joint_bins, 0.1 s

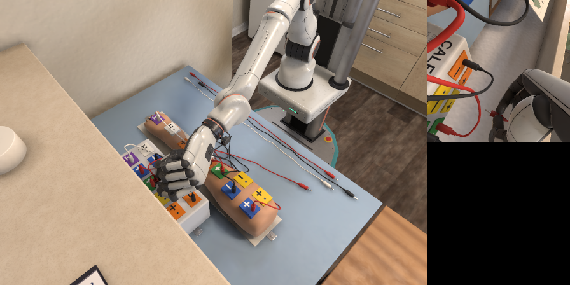R joints -16 27 91 30 -21 -97, 893 153 216, 84 -48 -27, 50 87 1, 0, tips 25 53 154, 26 78 157, 9 64 89, -15 62 79, -31 59 72. Torso joints 361. Base. Camera 1013 553 860, -39 -48 -79, -74 67 -3

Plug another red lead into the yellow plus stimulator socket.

128 128 128 128 128 127 1 128 127 129 128 129 129 128 128 128 128 128 128 128 128 128 128 128 128 128
